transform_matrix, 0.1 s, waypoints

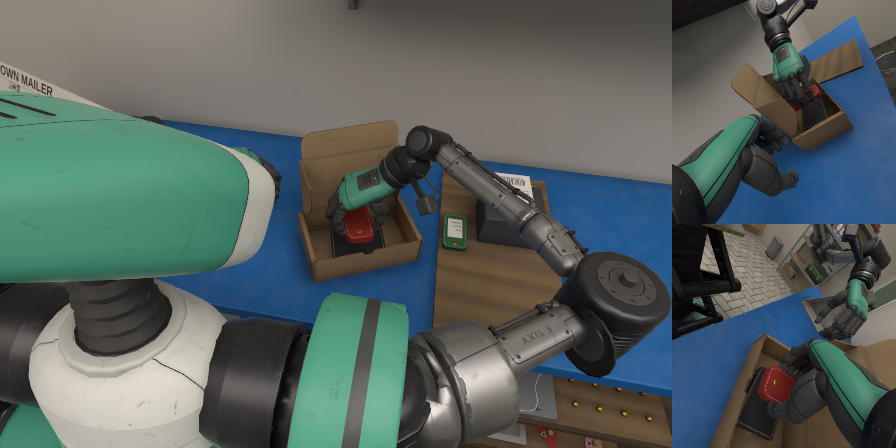R 463 -145 895, 10 5 -99, -27 96 3, 46, tips 14 11 124, 21 71 126, 4 73 126, -13 70 121, -27 68 109. L 460 43 927, 11 -18 -98, -51 83 -21, 39, tips 15 -19 124, 21 -74 125, 3 -74 125, -13 -75 122, -27 -76 109. Base. Camera -81 -216 1513, 65 13 -74, 20 -98 0
right matrix: -0.959 -0.268 0.095 0.463 -0.264 0.963 0.054 -0.145 -0.106 0.027 -0.994 0.895; gripper: 0.046; thumb: 0.014 0.011 0.124; index: 0.021 0.071 0.126; middle: 0.004 0.073 0.126; ring: -0.013 0.070 0.121; little: -0.027 0.068 0.109
left matrix: -0.853 -0.511 0.107 0.460 -0.522 0.834 -0.178 0.043 0.001 -0.208 -0.978 0.927; gripper: 0.039; thumb: 0.015 -0.019 0.124; index: 0.021 -0.074 0.125; middle: 0.003 -0.074 0.125; ring: -0.013 -0.075 0.122; little: -0.027 -0.076 0.109
base: 0.000 0.000 0.000

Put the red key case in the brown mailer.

right matrix: -0.966 -0.237 0.100 0.470 -0.233 0.971 0.053 -0.143 -0.109 0.028 -0.994 0.837; gripper: 0.032; thumb: 0.014 0.027 0.122; index: 0.021 0.064 0.124; middle: 0.004 0.065 0.124; ring: -0.012 0.070 0.121
left matrix: -0.853 -0.511 0.107 0.460 -0.522 0.834 -0.178 0.043 0.002 -0.208 -0.978 0.927; thumb: 0.015 -0.020 0.124; middle: 0.004 -0.074 0.125; ring: -0.013 -0.074 0.122
